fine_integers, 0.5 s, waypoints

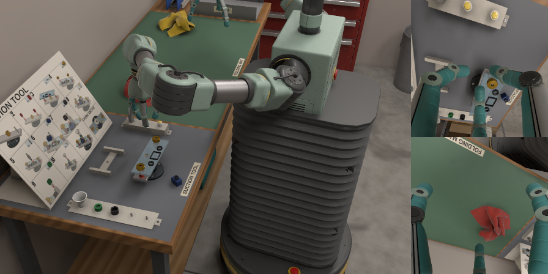R 410 -191 1058, 0 0 -100, 0 100 0, 142, tips 0 -82 147, 71 41 147, -71 41 147. L 439 303 923, -1 0 -100, -62 -79 1, 35, tips 0 26 146, 22 -13 146, -22 -12 147. Base. Camera -156 1327 1784, 28 -73 -63, -93 -36 0
41010,-19140,105841,-1,-31391,10,14210,0,-8181,14668,7071,4081,14673,-7069,4080,14674,43949,30264,92340,29645,-10288,-84,3494,0,2565,14644,2174,-1299,14649,-2220,-1243,14681,0,0,0

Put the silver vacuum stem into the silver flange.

40981,-19158,105839,1,-31388,-3,14210,0,-8180,14669,7068,4079,14675,-7068,4079,14675,51230,24751,92373,30483,7513,-24,3408,0,2576,14644,2194,-1326,14631,-2191,-1166,14601,54,-58,1
